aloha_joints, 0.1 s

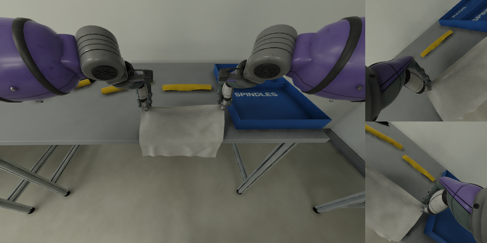R joints 132 50 -97 116 64 -71 66, 545 -136 956, 0 0 -100, 99 10 0, 0, tips 15 36 125, 22 50 126, 4 50 126, -13 47 122. L joints 131 48 -96 117 63 -73 68, 540 122 956, 0 0 -100, -99 10 0, 0, tips 15 -36 125, 21 -51 125, 4 -48 127, -12 -47 122. Torso joints 358. Base. Head 0 46. Camera 187 0 1238, 70 0 -72, 0 -100 0
[2.285, 0.839, -1.667, 2.043, 1.092, -1.268, 1.193, 0.00, 0.015, -0.036, 0.125, 0.021, -0.051, 0.125, 0.004, -0.048, 0.127, -0.012, -0.047, 0.122, 2.307, 0.872, -1.694, 2.028, 1.109, -1.233, 1.154, 0.00, 0.015, 0.036, 0.125, 0.022, 0.050, 0.126, 0.004, 0.050, 0.126, -0.013, 0.047, 0.122, 0.358, 0.000, 0.000, 0.000, 0.000, 0.800]

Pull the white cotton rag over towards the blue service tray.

[2.254, 0.810, -1.689, 1.968, 1.063, -1.217, 1.170, 0.00, 0.016, -0.050, 0.121, 0.020, -0.043, 0.123, 0.004, -0.044, 0.124, -0.012, -0.047, 0.122, 2.262, 0.838, -1.699, 1.946, 1.078, -1.189, 1.126, 0.00, 0.016, 0.049, 0.122, 0.020, 0.043, 0.123, 0.004, 0.045, 0.125, -0.013, 0.047, 0.122, 0.359, 0.000, 0.000, 0.000, 0.000, 0.798]
